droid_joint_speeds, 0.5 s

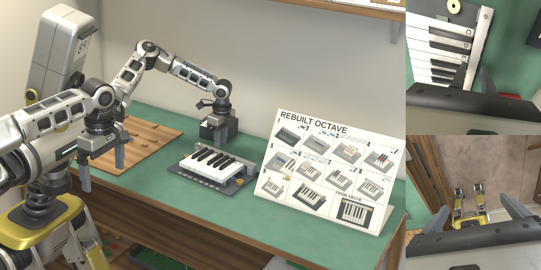R joints 140 35 -99 106 -46 98 -109, 322 -113 341, 0 0 -100, 0 -100 0, 110. L joints 30 116 -57 93 113 -66 154, 247 606 87, 0 0 -100, 11 99 0, 29. Torso joints 407. Base. Camera 1093 -970 1033, -45 77 -46, 86 51 2

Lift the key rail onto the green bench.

[0.00, 0.00, 0.00, 0.00, 0.00, 0.00, 0.00, 0.00, -0.03, -0.07, -0.08, 0.00, -0.05, 0.12, 0.03, 0.73, 0.000, 0.000, 0.000, 0.000]
